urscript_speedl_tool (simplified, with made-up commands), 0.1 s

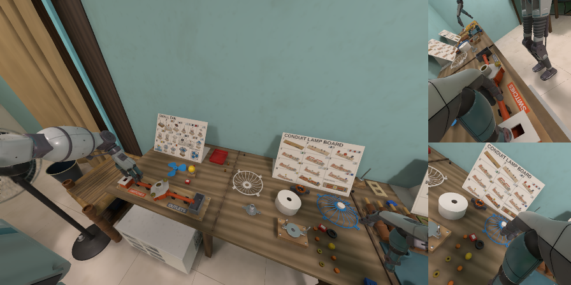R 555 561 189, -2 100 -7, 34 8 94, 119, tips 21 -14 152, 30 130 154, 6 130 154. L -489 669 558, -2 100 2, -94 -3 35, 62, tips 21 -18 153, 34 -100 155, 9 -100 154. Base. Camera 1550, 0 60 80, 100 0 0

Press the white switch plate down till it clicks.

right: speedl(in_tool([0.000, 0.000, 0.000, 0.00, 0.00, 0.00]), a=5)
right: rq_move(0)
right: set_thumb([0.000, 0.000, 0.000])
right: set_index([0.000, 0.000, 0.000])
right: set_middle([0.000, 0.000, 0.000])
left: speedl(in_tool([-0.001, 0.001, -0.109, 0.00, 0.00, 0.00]), a=5)
left: rq_move(123)
left: set_thumb([0.000, 0.000, 0.000])
left: set_index([0.000, 0.000, 0.000])
left: set_middle([0.000, 0.000, 0.000])
set_base([0.001, 0.004, 0.00])
